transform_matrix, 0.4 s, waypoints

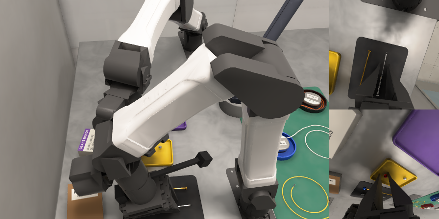R 296 133 17, -20 22 -95, -74 -68 0, 19. L 229 279 15, -26 1 -97, 2 100 0, 20. Camera 303 583 635, -11 -68 -72, -99 16 0
right matrix: 0.645 -0.736 -0.203 0.296 -0.701 -0.677 0.225 0.133 -0.303 -0.003 -0.953 0.017; gripper: 0.019
left matrix: -0.965 0.021 -0.261 0.229 0.020 1.000 0.007 0.279 0.261 0.001 -0.965 0.015; gripper: 0.020

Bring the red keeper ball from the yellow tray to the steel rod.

right matrix: 0.642 -0.740 -0.202 0.289 -0.706 -0.673 0.220 0.136 -0.299 0.002 -0.954 0.019; gripper: 0.020
left matrix: -0.965 0.022 -0.261 0.229 0.021 1.000 0.007 0.279 0.261 0.001 -0.965 0.015
